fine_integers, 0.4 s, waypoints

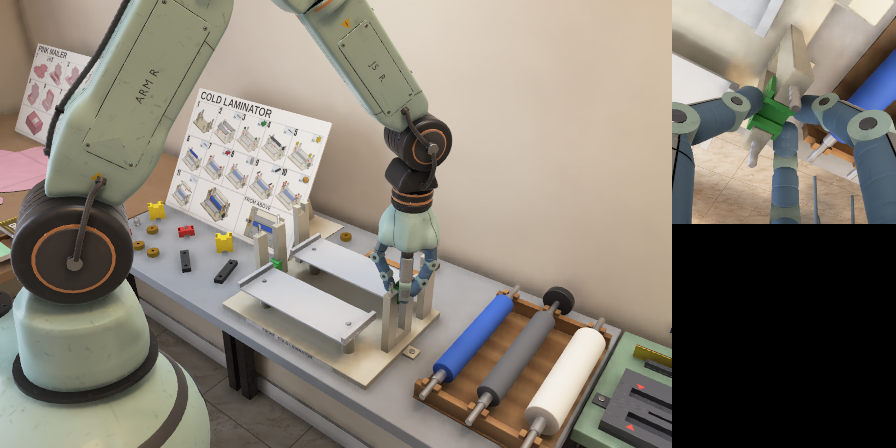R 364 -202 123, -2 0 -100, 2 -100 -1, 19, tips 0 -24 148, 11 9 147, -12 8 148. Base. Camera -254 -571 644, 67 55 -49, 63 -77 0
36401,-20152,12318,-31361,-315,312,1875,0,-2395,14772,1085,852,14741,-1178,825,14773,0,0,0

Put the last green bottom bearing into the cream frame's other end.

36443,-20167,8080,-31384,-318,267,443,0,-906,14186,621,-118,14362,-662,-144,14373,-37,-25,-1
